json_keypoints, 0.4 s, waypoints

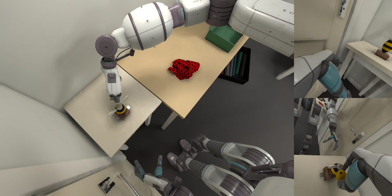R 602 208 968, 8 12 -99, -81 59 1, 19, tips 21 30 153, 23 84 155, 9 55 79. L 252 295 741, 66 -39 -64, -49 -87 4, 119, tips 21 14 152, 30 -130 154, 6 -130 154. Base. Camera 308 281 1611, 26 -26 -93, -67 -74 2
{"right": {"points": [591.6, 193.6, 1086.5, 617.5, 196.7, 967.7, 585.6, 220.0, 968.0], "thumb": [21.1, 29.6, 153.2], "index": [22.7, 83.7, 154.8], "middle": [8.5, 55.3, 78.7]}, "left": {"points": [173.0, 342.2, 817.9, 217.8, 234.2, 743.3, 285.7, 355.4, 738.1], "thumb": [21.4, 13.5, 151.9], "index": [29.9, -129.6, 153.6], "middle": [5.8, -130.1, 154.5]}, "base": [0.0, 0.0, 0.000]}

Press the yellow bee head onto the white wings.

{"right": {"points": [588.0, 211.9, 1098.0, 606.1, 222.7, 979.3, 584.1, 232.9, 979.3], "thumb": [23.3, 47.9, 149.1], "index": [25.1, 66.5, 150.5], "middle": [8.6, 55.3, 78.6]}, "left": {"points": [173.3, 342.2, 818.1, 218.1, 234.2, 743.6, 286.0, 355.4, 738.4], "index": [30.0, -129.5, 153.6]}, "base": [0.0, -0.1, 0.000]}
